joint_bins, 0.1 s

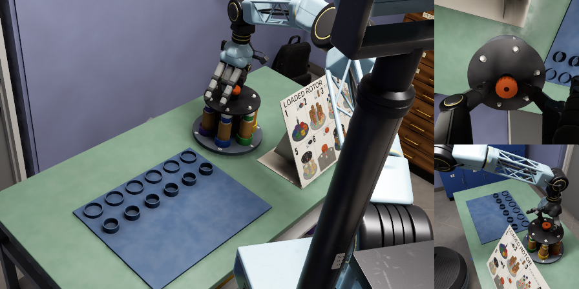R joints 14 65 32 55 -32 68 -119, 950 0 1062, -1 0 -100, -68 73 0, 51, tips 0 -39 176, 30 124 157, 0 36 178, -30 118 163. Torso joints 666. Camera -465 525 2007, 74 -26 -62, -25 -96 10

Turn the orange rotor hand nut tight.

128 128 128 128 128 128 128 86 128 128 128 128 128 128 128 128 128 128 128 128 128
